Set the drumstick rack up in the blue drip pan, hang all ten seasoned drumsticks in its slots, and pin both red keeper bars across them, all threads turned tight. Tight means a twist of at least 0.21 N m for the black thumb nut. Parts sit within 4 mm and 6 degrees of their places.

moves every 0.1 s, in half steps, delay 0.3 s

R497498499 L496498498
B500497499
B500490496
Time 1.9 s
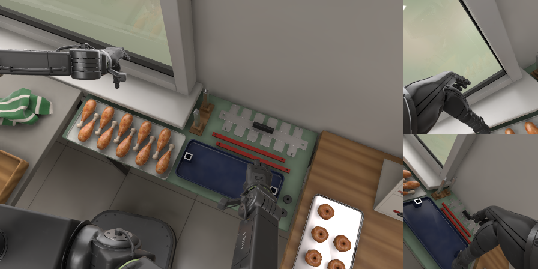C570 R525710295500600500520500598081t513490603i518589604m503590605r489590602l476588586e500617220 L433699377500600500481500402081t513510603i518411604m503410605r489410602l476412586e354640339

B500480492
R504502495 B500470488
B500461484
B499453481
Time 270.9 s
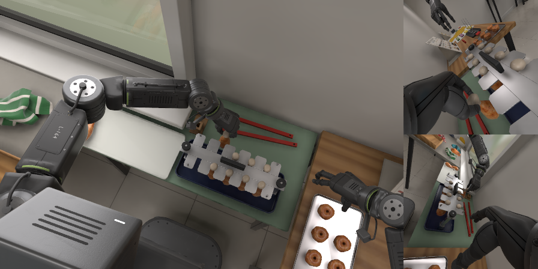C570 R577706286500600500439500579081t513489603i520588605m505590605r491534555l482533550e578651198 L512733339500600500408500538010t513476604i513446605m506462554r491464548l481466544e421669337

hold
hold
hold
hold
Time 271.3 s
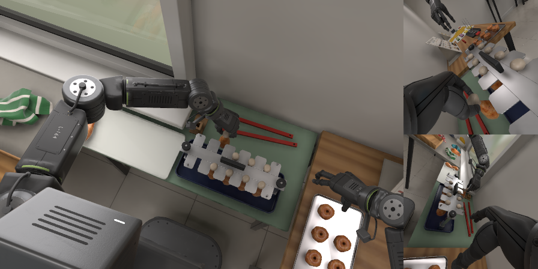C570 R577706286500600500439500579081t513489603i520588605m505590605r491534555l482533550e578651198 L512733339500600500408500538010t513476604i513446605m506462554r491464548l481466544e421669337

L489498479
L482500460
L475500445
L474500441
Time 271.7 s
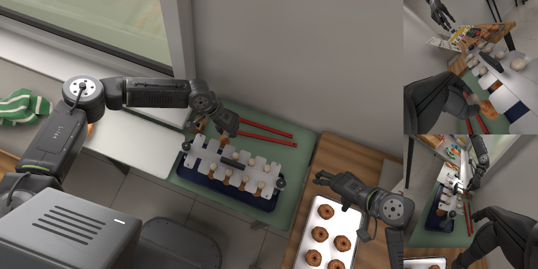C570 R577706286500600500439500579081t513489603i520588605m505590605r491534555l482533550e578651198 L512733339500600500408500538010t513476604i513446605m506462554r491464548l481466544e421669337

L475502445
L480502454
L488502470
hold
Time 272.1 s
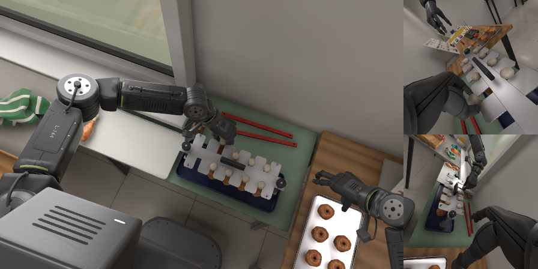C570 R577706286499600500439500579081t513489603i520588605m505590605r491534555l482533550e578651198 L510733333500600500408500538010t513476604i513446605m506462554r491464548l481466544e417668338

hold
hold
hold
hold
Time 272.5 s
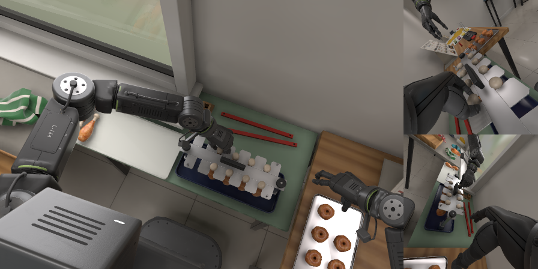C570 R577706286500600500439500579081t513489603i520588605m505590605r491534555l482533550e578651198 L507733326500600500408500538010t513476604i513446605m506462554r491464548l481466544e415667338

Lt501494499i501506498
Lt500498500i500502500
Lt500501500i500499500
Lt500501500i500499500
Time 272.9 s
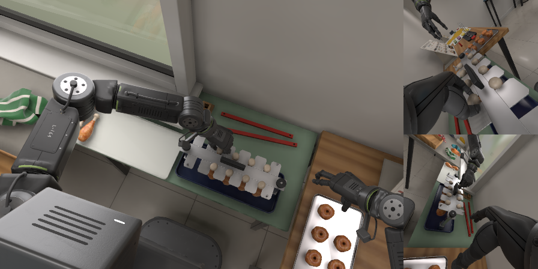C570 R577706286500600500439500579081t513489603i520588605m505590605r491534555l482533550e578651198 L507733326500600500408500538010t513476604i513446605m506462554r491464548l481466544e415667338

Lt500502500i500498500
Lt500502500i500498500
Lt500503500i500497500
Li500497500m500500501r500500501l500500501
